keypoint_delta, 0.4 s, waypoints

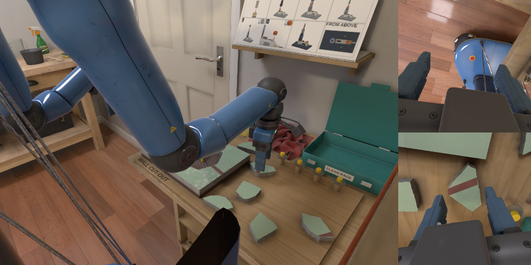R 177 457 603, 0 100 0, 46 0 89, 57. L -321 406 850, 0 100 0, 78 0 -63, 94. Base. Camera 1318, -2 50 86, 100 4 0

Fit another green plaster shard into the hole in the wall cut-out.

R500520499499500496499500506 L500500500 B500500500
